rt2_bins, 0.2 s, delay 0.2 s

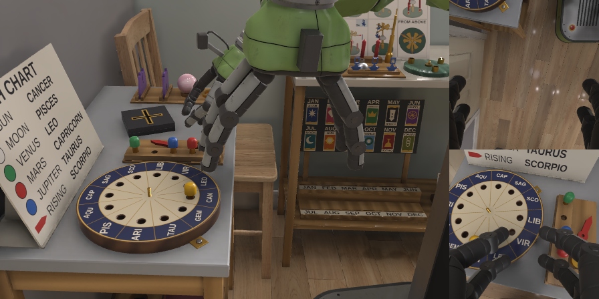R 511 -52 127, 61 3 -79, 5 -100 0, 33, tips 18 -24 147, 18 24 147, -18 24 146, -18 -24 147. L 452 312 254, 5 -6 -100, -100 2 -6, 126, tips 18 74 147, 18 -74 147, -18 -74 147, -18 74 147. Camera 563 709 474, -12 -87 -47, -99 13 0

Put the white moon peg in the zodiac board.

0 123 112 114 128 125 114 189 128 128 128 128 128 128 128 128 128 128 128 128 128 128 128 128 128 128 0 128 128 128 128 128 128 128 128 128 128 128 128
